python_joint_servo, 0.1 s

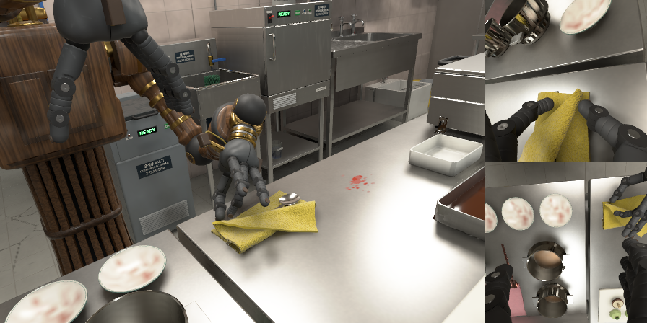R joints 108 -21 3 7 -110 -68, 688 15 282, 0 0 -100, 0 100 0, 126, tips 0 -75 145, 23 74 147, 0 74 147, -23 74 147. L joints 23 17 105 57 -86 8, 634 173 42, 48 -65 -59, -82 -8 -57, 28, tips 0 24 145, 23 -99 133, 0 -22 146, -23 -97 134. Torso joints 635. Camera 1097 -95 389, -75 51 -42, 59 80 -8
right.servo_j([1.881, -0.367, 0.054, 0.117, -1.914, -1.182])
right.gripper.move(0.126)
right.move_thumb(0.000, -0.075, 0.145)
right.move_index(0.023, 0.074, 0.147)
right.move_middle(0.000, 0.074, 0.147)
right.move_ring(-0.023, 0.074, 0.147)
left.servo_j([0.403, 0.300, 1.834, 0.997, -1.501, 0.145])
left.gripper.move(0.028)
left.move_thumb(0.000, 0.024, 0.145)
left.move_index(0.023, -0.099, 0.133)
left.move_middle(0.000, -0.022, 0.146)
left.move_ring(-0.023, -0.097, 0.134)
torso.move(0.635)

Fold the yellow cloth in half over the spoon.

right.servo_j([1.883, -0.367, 0.051, 0.117, -1.913, -1.182])
left.servo_j([0.403, 0.301, 1.844, 0.992, -1.502, 0.159])
left.gripper.move(0.033)
left.move_thumb(0.000, 0.027, 0.145)
left.move_index(0.023, -0.102, 0.129)
left.move_middle(0.000, -0.024, 0.146)
left.move_ring(-0.023, -0.102, 0.129)
